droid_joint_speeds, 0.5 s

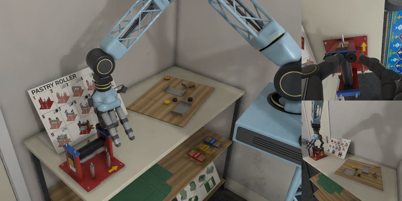R joints -4 47 43 100 -41 50 -99, 620 385 1025, 0 0 -100, -96 27 0, 33, tips 0 -29 176, 30 125 157, 0 27 178, -30 124 157. Torso joints 613. Camera -66 1014 1707, 51 -68 -52, -80 -60 -1

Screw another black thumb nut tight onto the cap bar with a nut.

[0.20, 0.20, 0.35, 0.00, -0.37, 0.19, -1.36, 0.79, 0.000, 0.003, 0.000, 0.000, 0.000, 0.000, 0.000, -0.002, 0.000, 0.000, 0.000, 0.000, 0.001]
